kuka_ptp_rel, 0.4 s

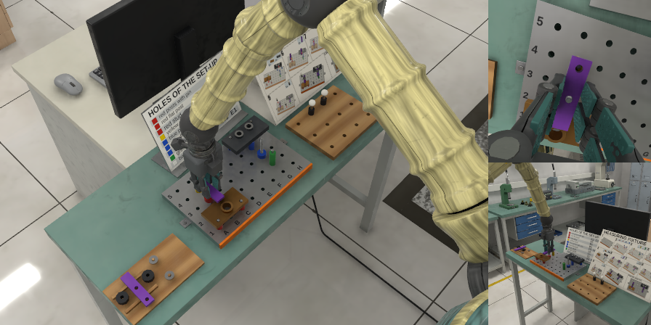R joints 127 20 -3 101 -23 -26 22, 726 -409 84, 1 0 -100, -34 -94 0, 23. Torso joints 766. Camera 274 266 1212, 28 -54 -79, -91 -42 -3

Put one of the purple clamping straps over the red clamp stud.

PTP_REL {A1 -1.40, A2 0.68, A3 0.89, A4 -0.63, A5 -2.10, A6 0.41, A7 1.73}
GRIP(0.0)
